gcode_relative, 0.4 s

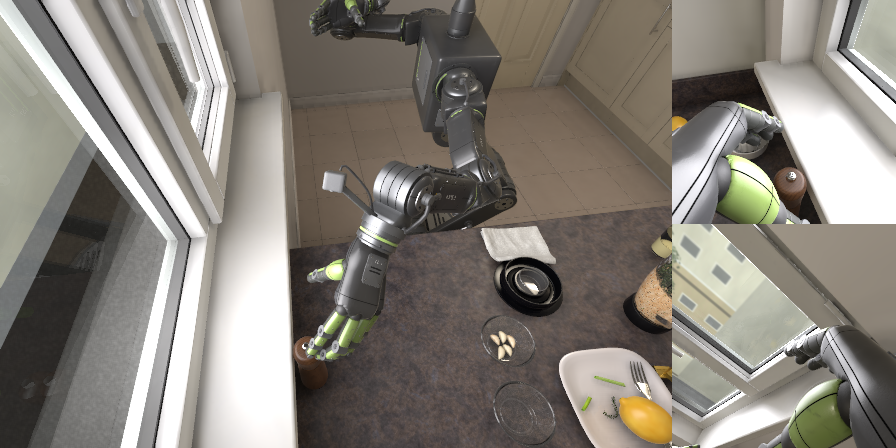R 363 100 377, 5 100 -6, 100 -5 6, 96, tips 15 -12 123, 21 106 124, 4 106 125, -13 107 122, -28 104 102. L 400 813 252, 63 6 -77, 8 -100 -1, 96, tips 15 12 123, 21 -106 124, 4 -106 125, -13 -107 122, -28 -104 102. Camera 357 1016 728, 2 -61 -79, -100 0 -2

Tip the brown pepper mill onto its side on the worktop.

T1 G91 G1 X-0.3 Y0.0 Z0.1
T2 G91 G1 X-28.4 Y24.0 Z-21.1 A-0.6 B3.4 C2.2 S96.0
